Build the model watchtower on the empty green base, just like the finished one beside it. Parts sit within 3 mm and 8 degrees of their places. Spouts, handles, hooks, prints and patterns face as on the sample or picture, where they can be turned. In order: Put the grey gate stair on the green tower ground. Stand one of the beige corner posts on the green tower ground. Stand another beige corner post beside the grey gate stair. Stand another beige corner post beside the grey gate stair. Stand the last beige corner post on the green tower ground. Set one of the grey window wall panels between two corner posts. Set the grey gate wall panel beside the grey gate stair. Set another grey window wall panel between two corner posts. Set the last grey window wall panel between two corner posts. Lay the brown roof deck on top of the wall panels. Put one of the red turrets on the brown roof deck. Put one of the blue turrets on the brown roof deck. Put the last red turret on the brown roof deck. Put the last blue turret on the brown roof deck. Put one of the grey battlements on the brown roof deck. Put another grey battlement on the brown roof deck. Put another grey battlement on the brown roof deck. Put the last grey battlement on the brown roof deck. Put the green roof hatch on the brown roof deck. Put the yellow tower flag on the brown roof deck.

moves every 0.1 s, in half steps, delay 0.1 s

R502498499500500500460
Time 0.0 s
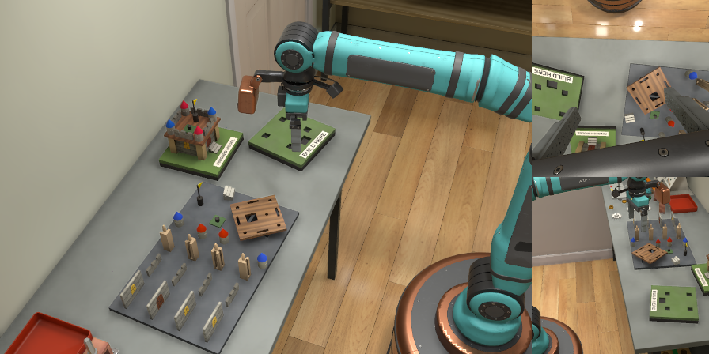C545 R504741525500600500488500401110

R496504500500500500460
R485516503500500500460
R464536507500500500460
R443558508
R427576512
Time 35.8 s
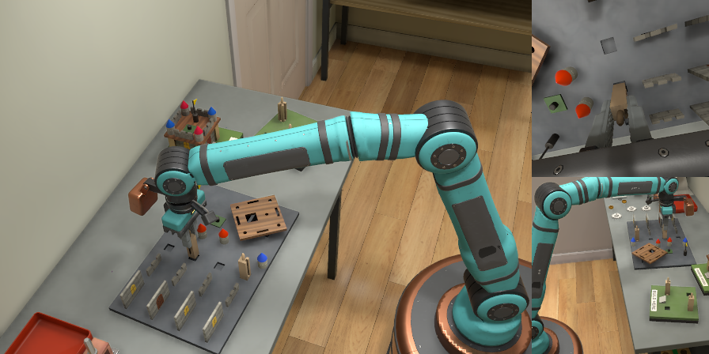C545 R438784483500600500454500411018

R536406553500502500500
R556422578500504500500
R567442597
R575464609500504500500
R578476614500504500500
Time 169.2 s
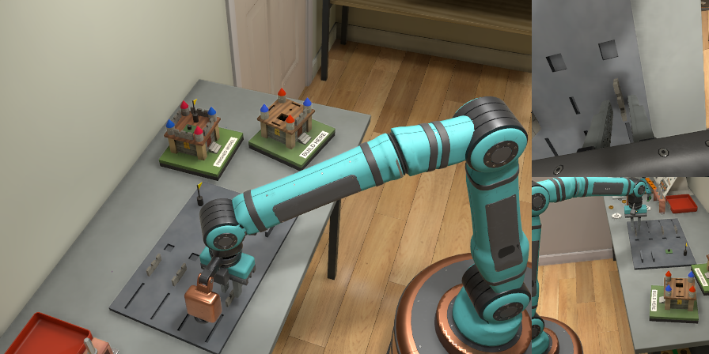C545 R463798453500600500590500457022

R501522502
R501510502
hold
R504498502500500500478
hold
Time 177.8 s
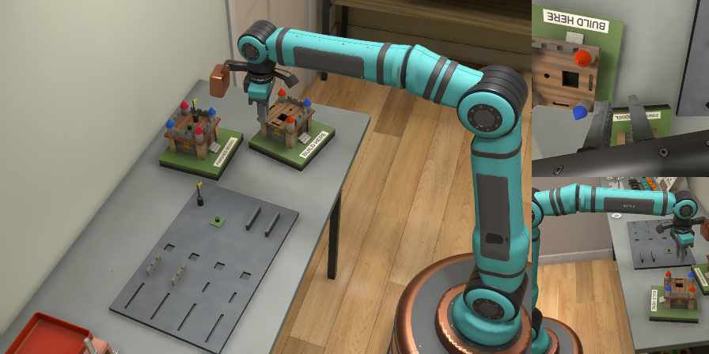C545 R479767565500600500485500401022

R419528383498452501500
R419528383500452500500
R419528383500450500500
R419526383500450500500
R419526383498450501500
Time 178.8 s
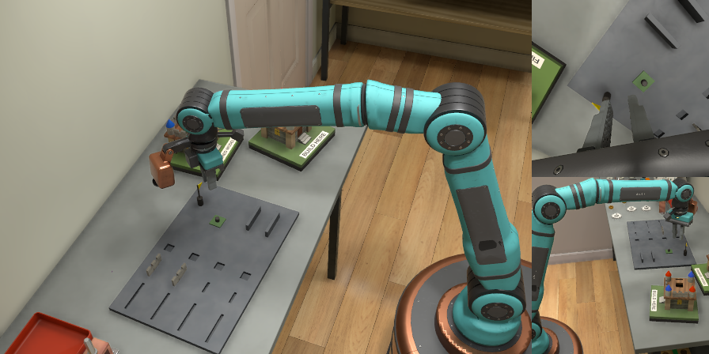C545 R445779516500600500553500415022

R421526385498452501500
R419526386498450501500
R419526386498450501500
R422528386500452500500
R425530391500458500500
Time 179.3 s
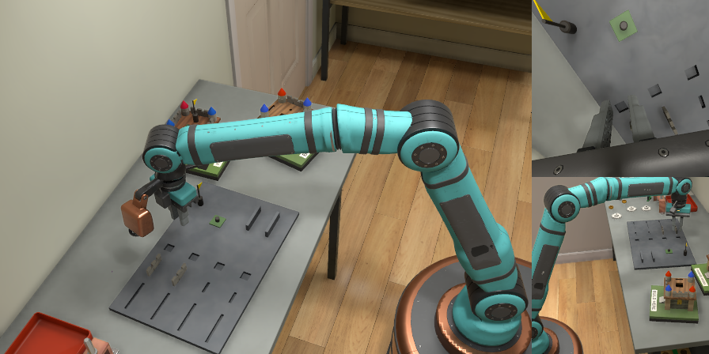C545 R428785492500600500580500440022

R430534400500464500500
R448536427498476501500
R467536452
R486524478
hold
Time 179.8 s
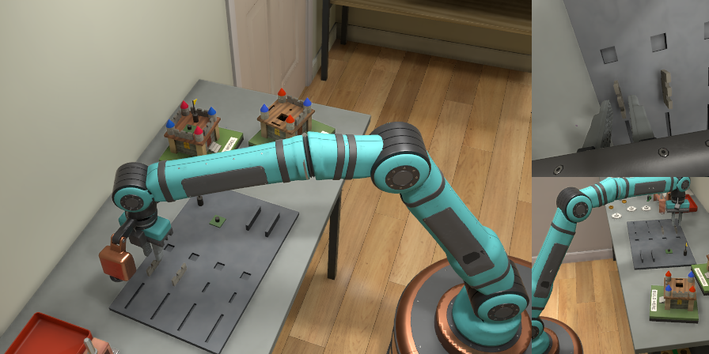C545 R416793475500600500590500457022

hold
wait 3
R504498502
R503498505
hold
hold
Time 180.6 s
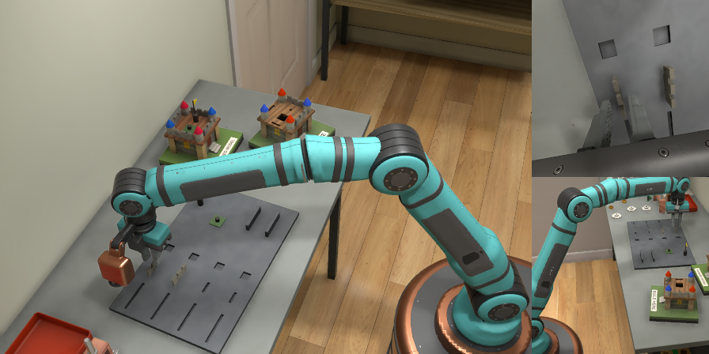C545 R415794475500600500590500457022

hold
hold
R503510501500498500500
R503524501
R503536501
R501536502
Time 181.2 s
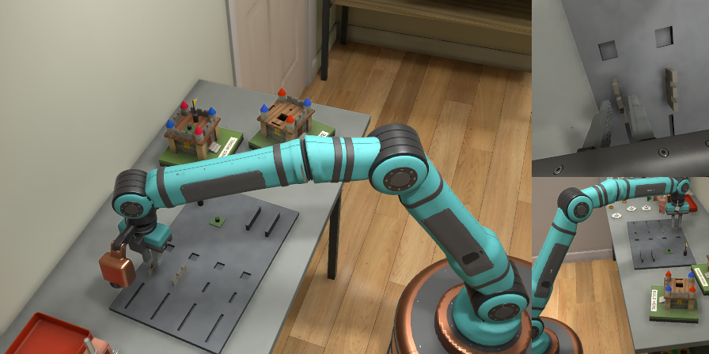C545 R416797475500600500591500458022

R501524502
hold
hold
R503498501500500500478
hold
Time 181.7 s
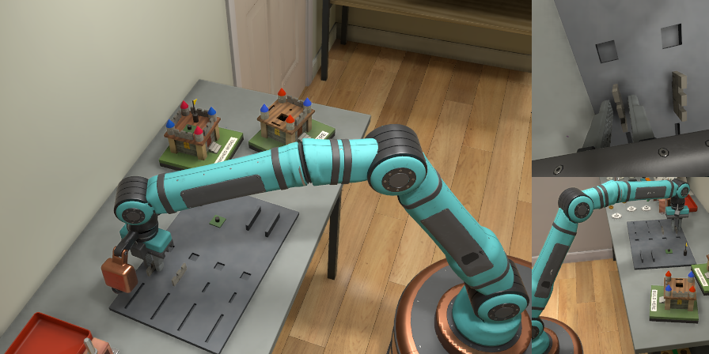C545 R415801475500600500591500458012

hold
hold
R500494500
R500484500
R502468503
R510448512
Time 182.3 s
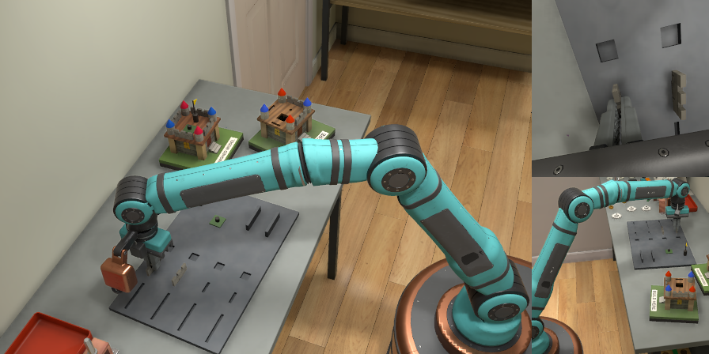C545 R415800475500600500591500458005

R518434529
R535430558500502500500
R550434584500504500500
R565442604
R567446611500504500500
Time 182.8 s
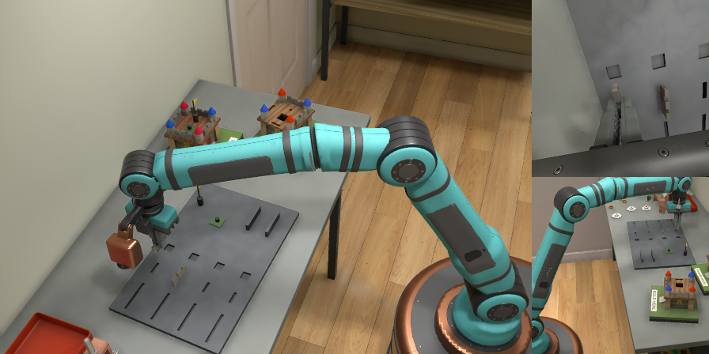C545 R422787487500600500590500456005

R568448613500504500500
R568448613500506500500
R569448615
R568448613502506499500
R568448613
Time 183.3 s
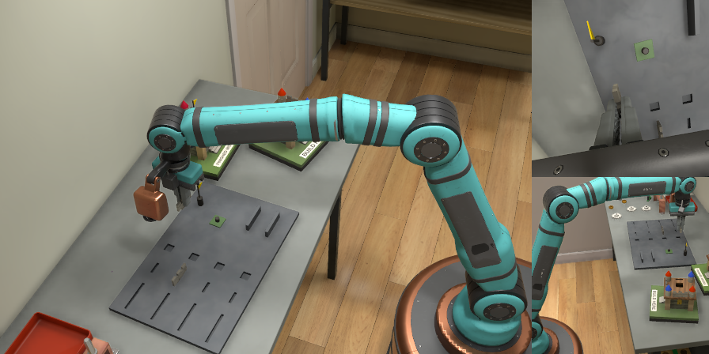C545 R436776511500600499589500453005

R568448613502506499500
R568448613
R568448613501504502500
R567448611501504502500
R569448610500506500500
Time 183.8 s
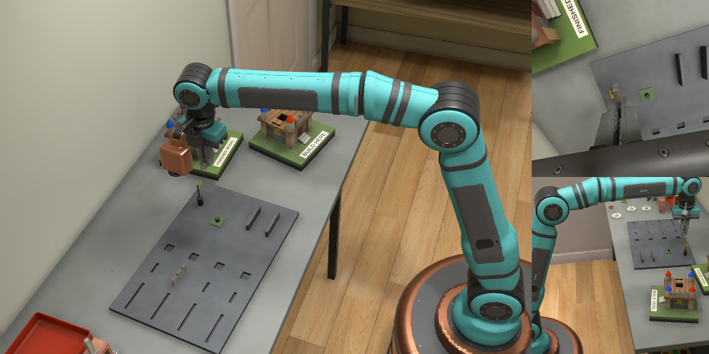C545 R450766535500600499587500451005

R569448610
R568448613502504499500
R568448613502504499500
R568448613502506499500
R567450611
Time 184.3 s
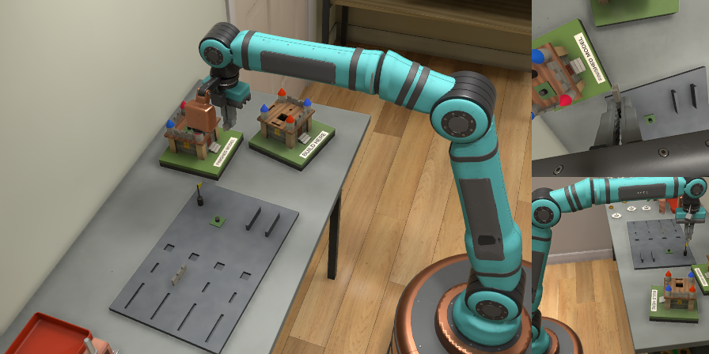C545 R464756558500600499585500448005

R569450610502506499500
R569454610
R570462612502504499500
R568486613502504499500
R568518609502506499500
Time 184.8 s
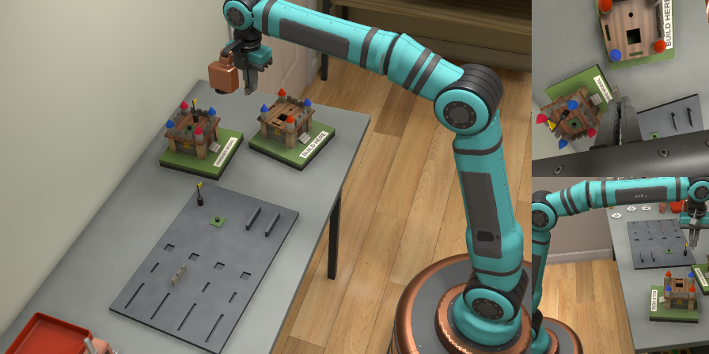C545 R478747582500600499583500445005

R557558592
R546590571501504502500
R528610544
R518612524
R509594511
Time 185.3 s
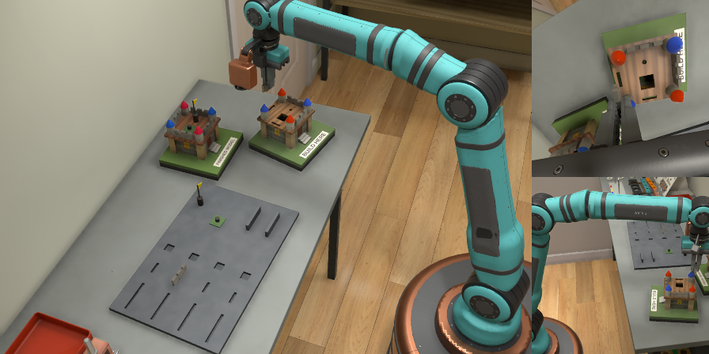C545 R487765597500600499582500443005

R507568503
R503538498
hold
hold
hold
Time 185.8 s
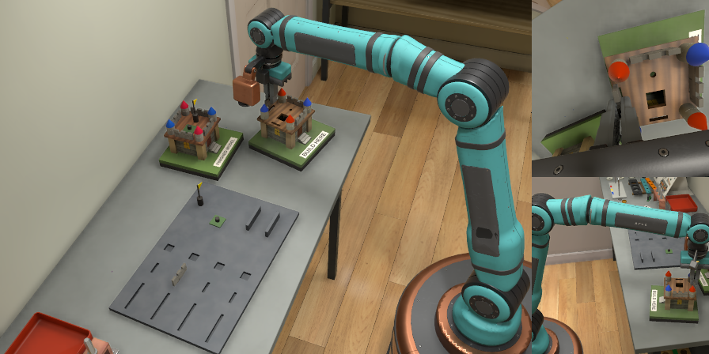C545 R487775597500600500582500443005

hold
hold
hold
R500496496
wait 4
R503506498
R503516501
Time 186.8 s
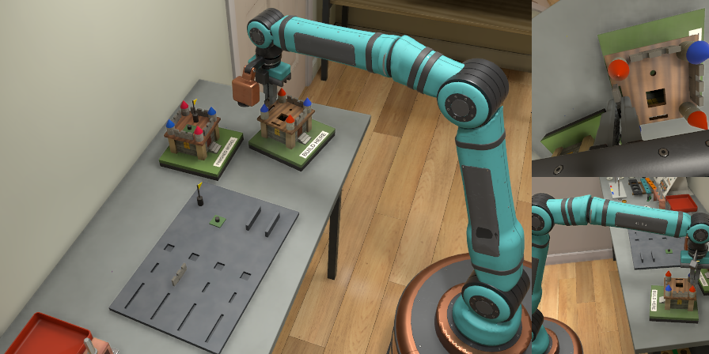C545 R487775597500600500582500443005

R503520501
R503518501
R502518499
R503520498
R501516497
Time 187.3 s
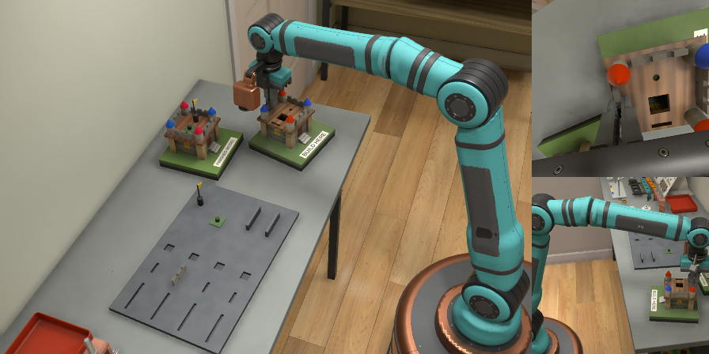C545 R487779598500600500582500443005

hold
hold
R502502499
R502498499499502498511
hold
R501496497500500500500
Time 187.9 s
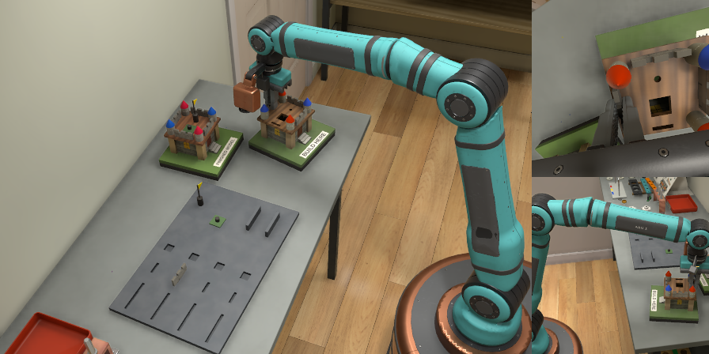C545 R487780598500600499582500442016

hold
R502492496
R502482499
R501466497
R500442493
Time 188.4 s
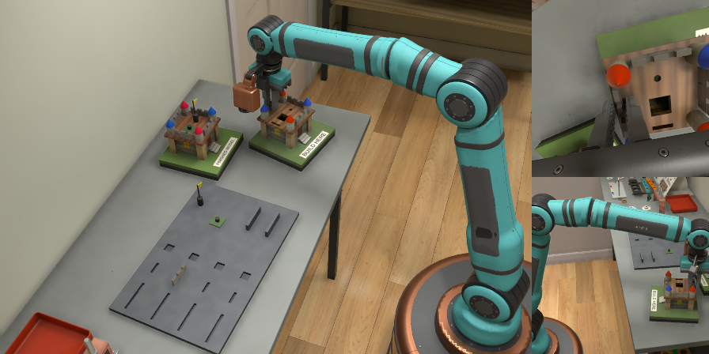C545 R487779598500600499582500443016

R496424483
R483420452
R468432418
R453456387500498500500
R447480374500496500506
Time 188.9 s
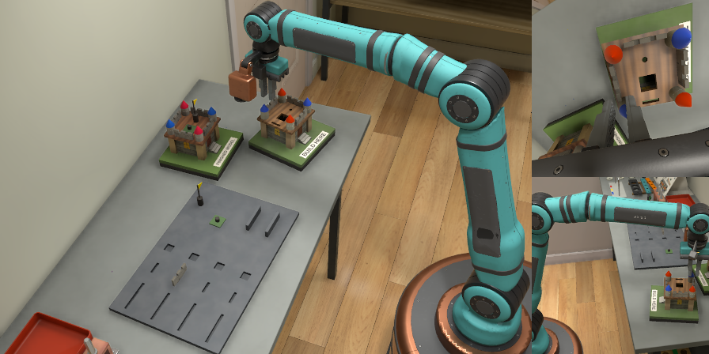C545 R485767591500600499582500443016

R446502368500494500500
R446516368
R446524368500496500500
R447526370500496500500
R447528370498494501500
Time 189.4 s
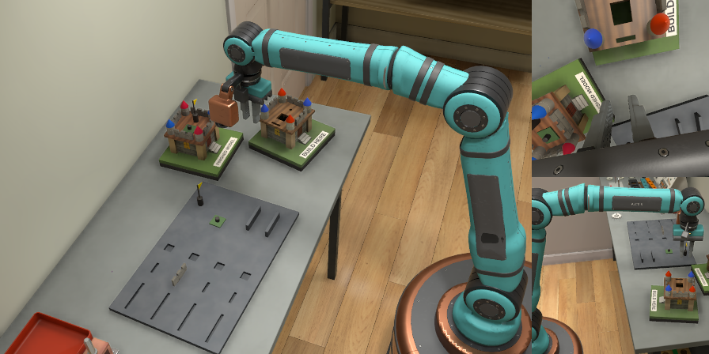C545 R472767562500600500584500445022

R449528369
R446528368498496501500
R446528368498496501500
R446528368500494500500
R447528370
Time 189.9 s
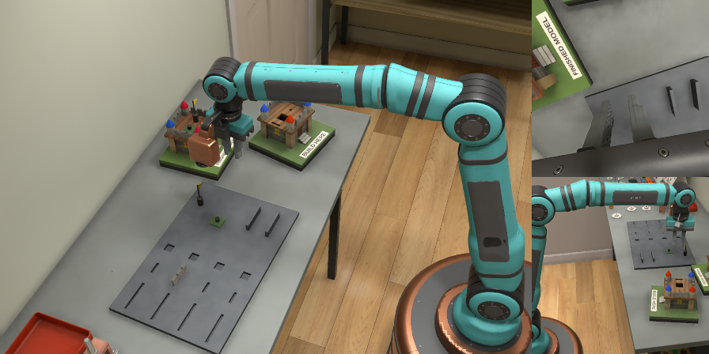C545 R460773535500600500585500448022

R447528370498496501500
R445528371498496501500
R447528370498494501500
R447528370
R447528370498496501500
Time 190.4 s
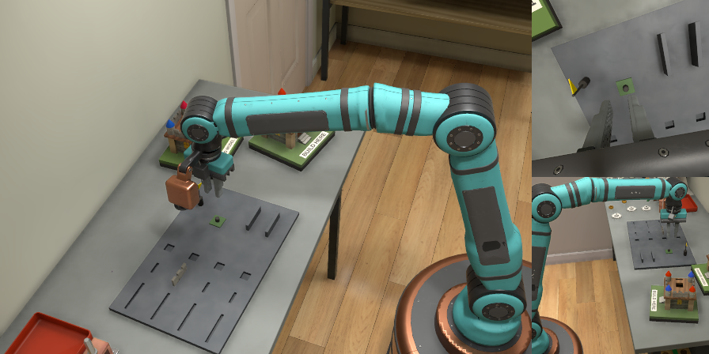C545 R450779511500600500587500451022

R445528371498496501500
R445528371498494501500
R446530373
R450532378498496501500
R454536389
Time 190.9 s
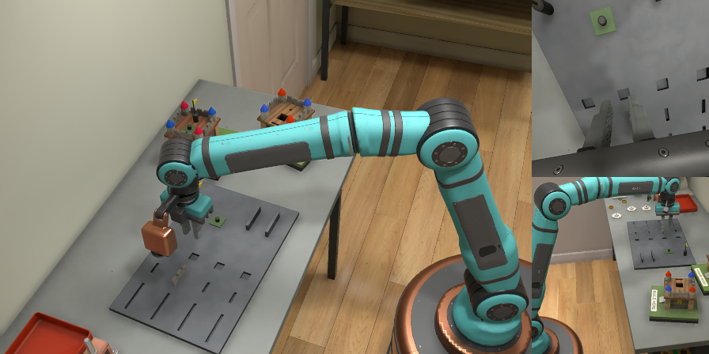C545 R437786481500600500589500454022

R467536416
R480536446500498500500
R492524477
R497512492
hold
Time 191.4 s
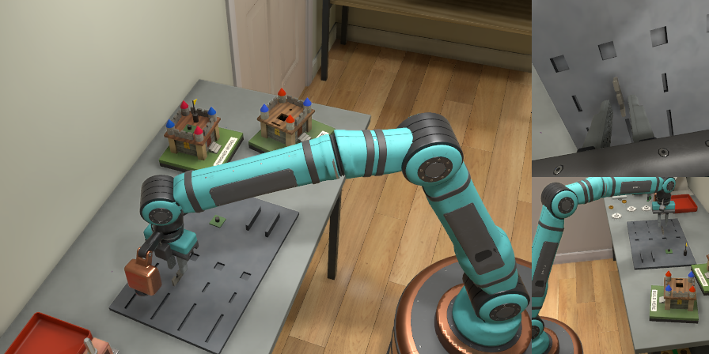C545 R431793467501600500589500455022

hold
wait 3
R503498505
hold
hold
hold
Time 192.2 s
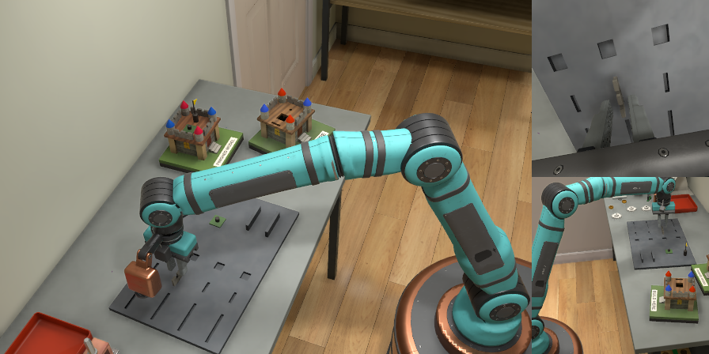C545 R431794468500600500590500455022

hold
R501510502
R501524502
R501536502
R503534501
R503522501
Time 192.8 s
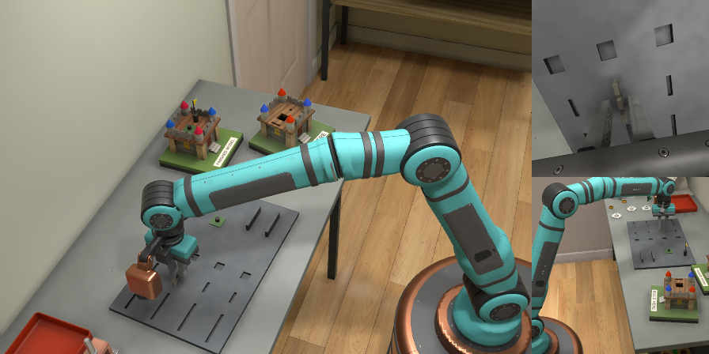C545 R431798468501600500589499455022

hold
hold
R501498502499500503478
hold
hold
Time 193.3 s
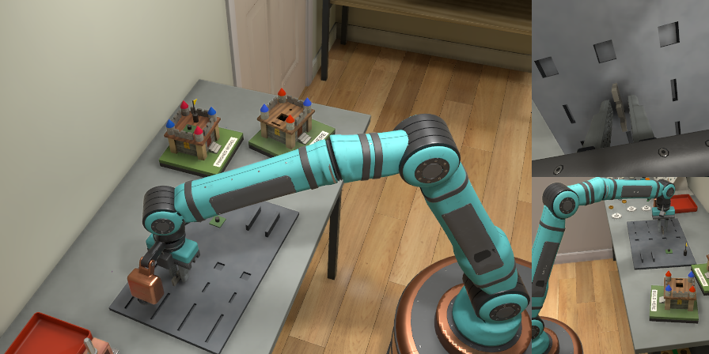C545 R431801468500600500590500455016

R503496501500500500500
R503494501
R503484501
R502468503
R509448513500502500500
R517434530500508500500
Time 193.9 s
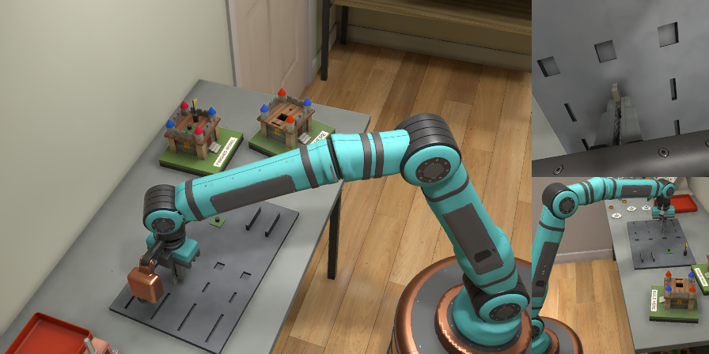C545 R431798468500600500590500455005

R534430559500520500500
R545432585500532500500
R556438604500540500500
R560440611500546500500
R561444613500548500500
